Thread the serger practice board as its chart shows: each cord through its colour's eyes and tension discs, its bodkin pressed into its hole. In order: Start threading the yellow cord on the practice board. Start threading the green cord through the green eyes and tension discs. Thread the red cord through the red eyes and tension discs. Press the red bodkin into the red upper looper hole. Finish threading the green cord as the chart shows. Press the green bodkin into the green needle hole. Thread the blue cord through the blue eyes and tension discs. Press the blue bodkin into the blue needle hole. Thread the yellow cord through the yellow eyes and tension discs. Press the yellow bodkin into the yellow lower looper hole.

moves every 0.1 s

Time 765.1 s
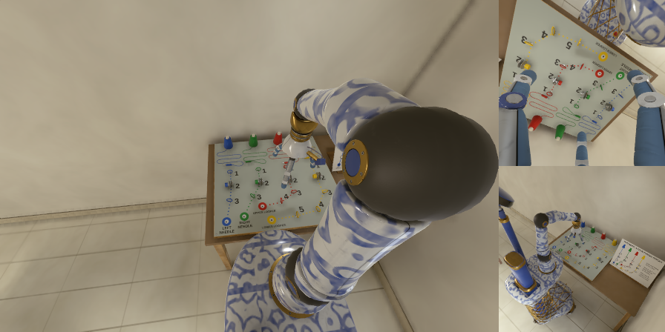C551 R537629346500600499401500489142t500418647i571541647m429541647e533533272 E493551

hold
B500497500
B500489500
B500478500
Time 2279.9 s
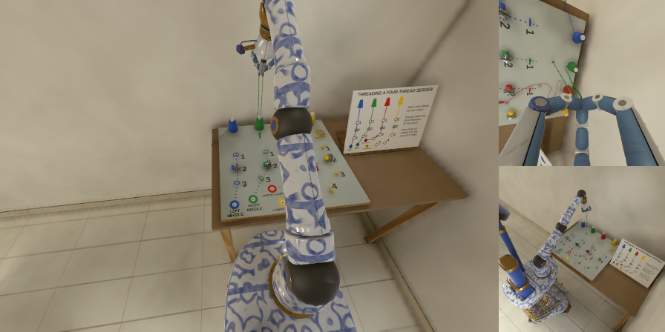C551 R512579424493591541518461590000t500494635i505504635m494504635e524570333 E494551

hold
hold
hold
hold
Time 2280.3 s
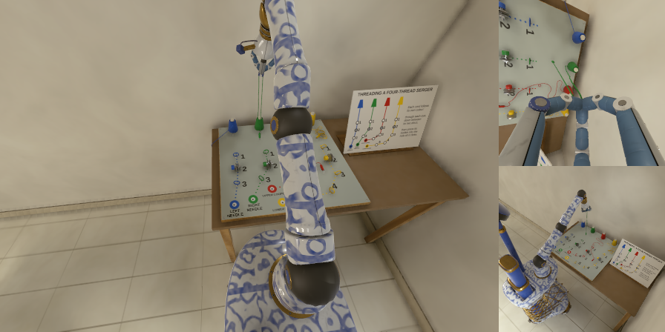C551 R512579424493591541518461590000t500494635i505504635m494504635e524570333 E494551

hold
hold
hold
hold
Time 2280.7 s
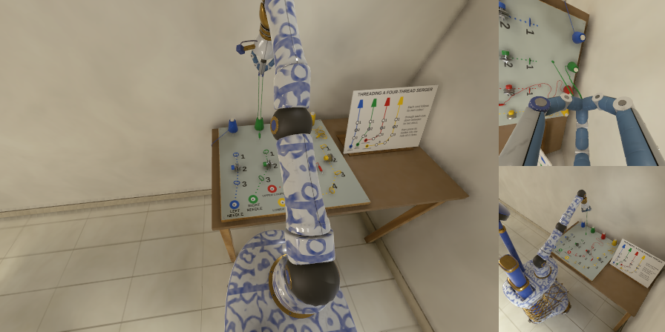C551 R512579424493591541518461590000t500494635i505504635m494504635e524570333 E494551

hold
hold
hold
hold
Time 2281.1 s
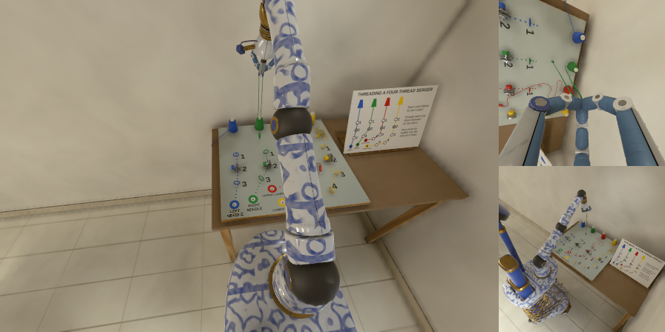C551 R512579424493591541518461590000t500494635i505504635m494504635e524570333 E494551

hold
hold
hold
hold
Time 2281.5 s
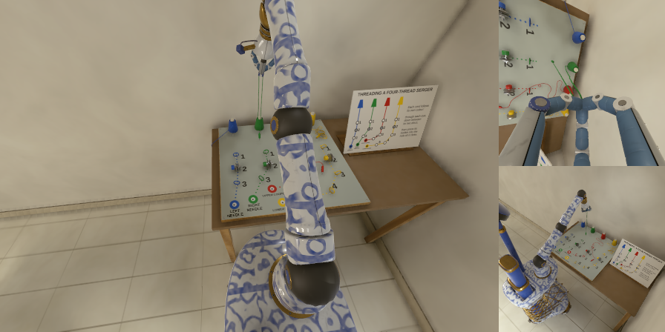C551 R512579424493591541518461590000t500494635i505504635m494504635e524570333 E494551

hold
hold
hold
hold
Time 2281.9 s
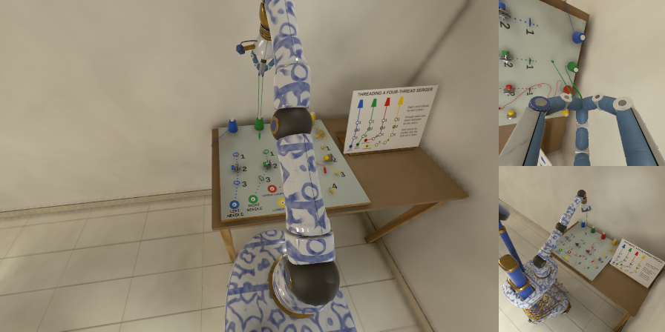C551 R512579424493591541518461590000t500494635i505504635m494504635e524570333 E494551

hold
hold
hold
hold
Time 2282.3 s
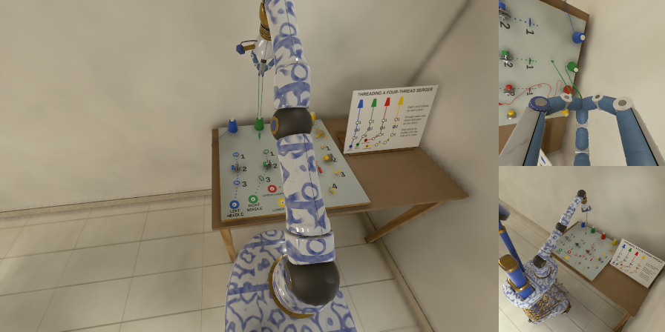C551 R512579424493591541518461590000t500494635i505504635m494504635e524570333 E494551

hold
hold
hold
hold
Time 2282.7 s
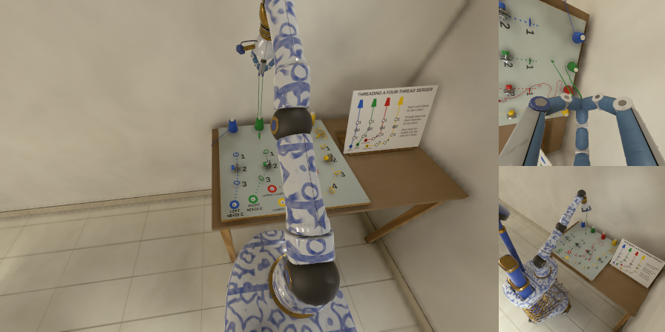C551 R512579424493591541518461590000t500494635i505504635m494504635e524570333 E494551

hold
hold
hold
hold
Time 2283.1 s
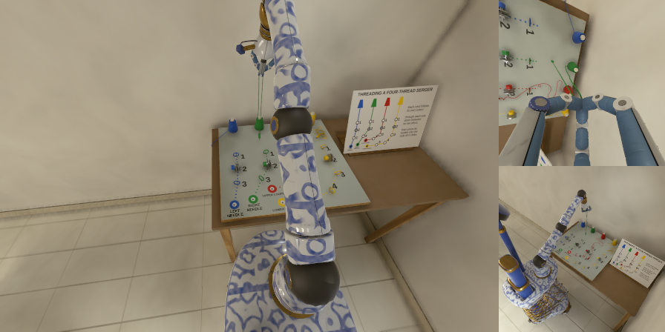C551 R512579424493591541518461590000t500494635i505504635m494504635e524570333 E494551

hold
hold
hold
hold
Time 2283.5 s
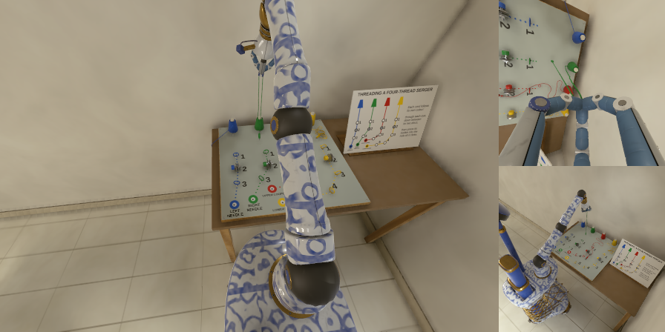C551 R512579424493591541518461590000t500494635i505504635m494504635e524570333 E494551

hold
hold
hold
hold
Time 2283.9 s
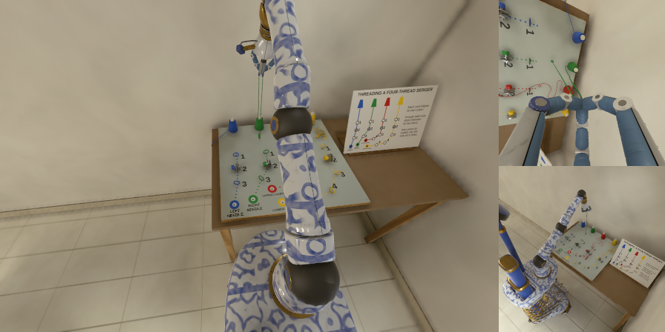C551 R512579424493591541518461590000t500494635i505504635m494504635e524570333 E494551

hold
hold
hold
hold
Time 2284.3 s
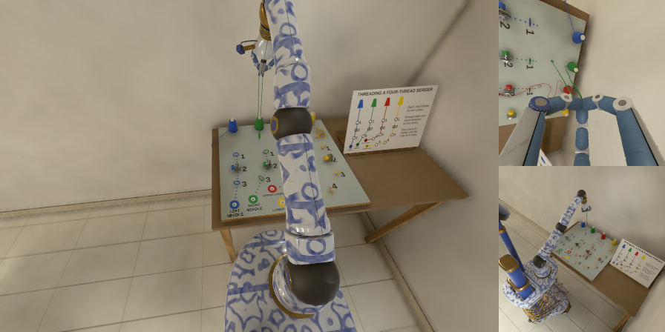C551 R512579424493591541518461590000t500494635i505504635m494504635e524570333 E494551

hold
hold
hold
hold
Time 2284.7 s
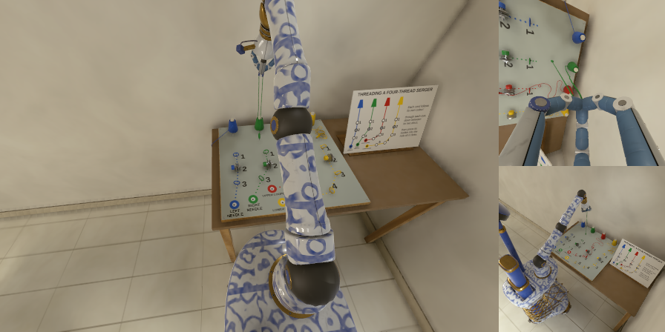C551 R512579424493591541518461590000t500494635i505504635m494504635e524570333 E494551

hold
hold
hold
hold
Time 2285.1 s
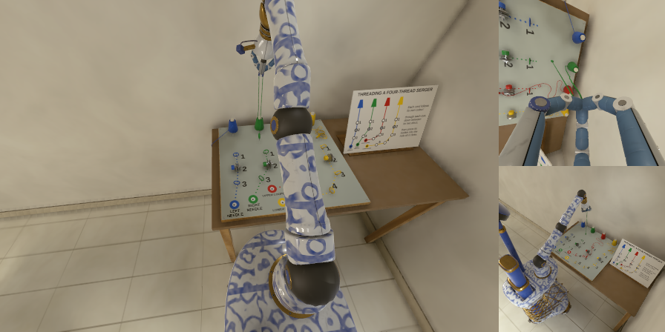C551 R512579424493591541518461590000t500494635i505504635m494504635e524570333 E494551

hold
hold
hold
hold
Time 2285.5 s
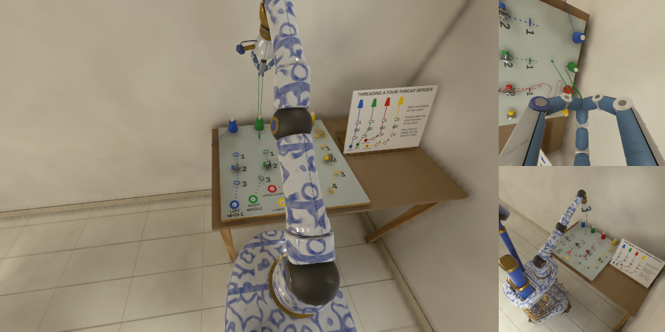C551 R512579424493591541518461590000t500494635i505504635m494504635e524570333 E494551

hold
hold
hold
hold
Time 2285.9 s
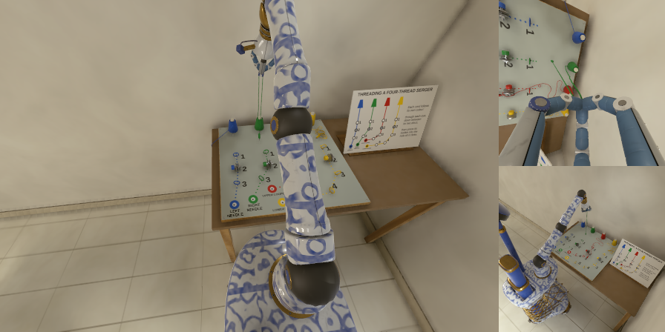C551 R512579424493591541518461590000t500494635i505504635m494504635e524570333 E494551

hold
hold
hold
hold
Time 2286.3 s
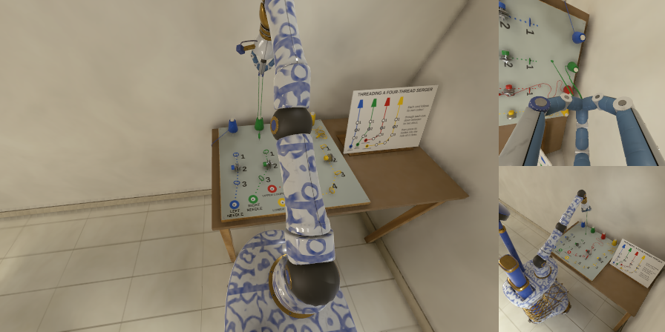C551 R512579424493591541518461590000t500494635i505504635m494504635e524570333 E494551

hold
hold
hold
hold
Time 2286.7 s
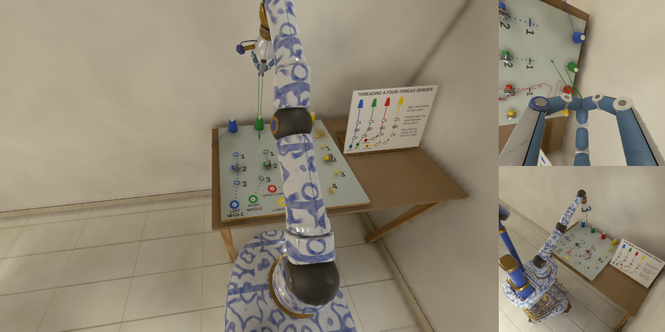C551 R512579424493591541518461590000t500494635i505504635m494504635e524570333 E494551

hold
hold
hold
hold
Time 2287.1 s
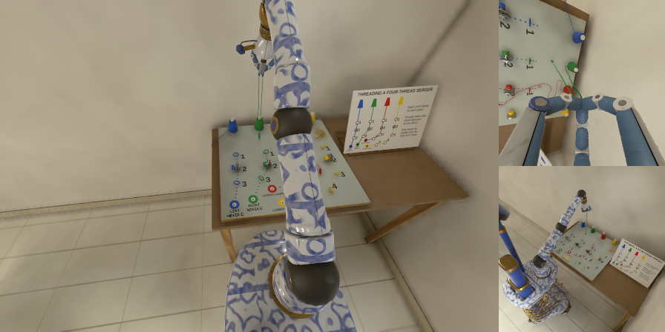C551 R512579424493591541518461590000t500494635i505504635m494504635e524570333 E494551

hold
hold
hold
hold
